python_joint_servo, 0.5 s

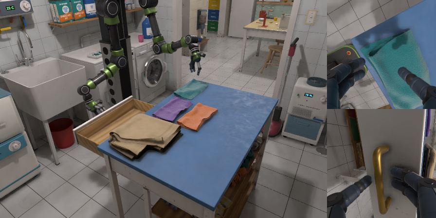R joints 99 -10 86 25 -80 -105, 207 -507 774, 91 0 -42, 42 0 91, 31, tips 0 -25 146, 12 24 147, -12 24 147. L joints -9 12 103 15 -78 159, 578 115 963, 1 0 -100, 85 -53 0, 57, tips 0 38 145, 12 -36 147, -12 -36 147. Torso joints 690. Base. Camera 1364 -1400 1638, -51 70 -51, 82 57 -3
right.servo_j([1.735, -0.183, 1.493, 0.441, -1.402, -1.834])
right.gripper.move(0.031)
right.move_thumb(0.000, -0.025, 0.146)
right.move_index(0.012, 0.024, 0.147)
right.move_middle(-0.012, 0.024, 0.147)
left.servo_j([-0.156, 0.211, 1.804, 0.254, -1.358, 2.773])
left.gripper.move(0.057)
left.move_thumb(0.000, 0.038, 0.145)
left.move_index(0.012, -0.036, 0.147)
left.move_middle(-0.012, -0.036, 0.147)
torso.move(0.690)
base.move(0.000, 0.000, 0.000)

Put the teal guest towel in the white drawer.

right.servo_j([1.778, -0.227, 1.739, 0.314, -1.577, -1.787])
right.gripper.move(0.032)
right.move_index(0.012, 0.025, 0.147)
left.servo_j([-0.156, 0.212, 1.803, 0.254, -1.358, 2.773])
left.move_thumb(0.000, 0.037, 0.145)
left.move_index(0.012, -0.037, 0.147)
left.move_middle(-0.012, -0.037, 0.147)
